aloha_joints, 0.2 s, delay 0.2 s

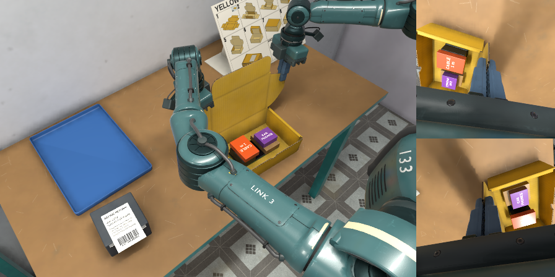R joints 92 40 -99 74 100 -81 -44, 554 -242 190, -2 11 -99, -97 23 5, 2. L joints 88 9 -92 46 97 -86 -56, 597 67 188, -5 -10 -99, 100 -7 -5, 2. Torso joints 490. Base. Camera 108 467 879, 47 -42 -78, -67 -74 -1
[1.535, 0.150, -1.614, 0.811, 1.690, -1.493, -0.980, 0.02, 1.613, 0.702, -1.731, 1.300, 1.741, -1.410, -0.760, 0.02, 0.490, 0.000, 0.000, 0.000]

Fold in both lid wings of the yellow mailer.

[1.575, 0.289, -1.682, 1.132, 1.673, -1.369, -0.512, 0.00, 1.648, 0.786, -1.775, 1.520, 1.654, -1.314, -0.328, 0.00, 0.491, 0.000, 0.000, 0.000]
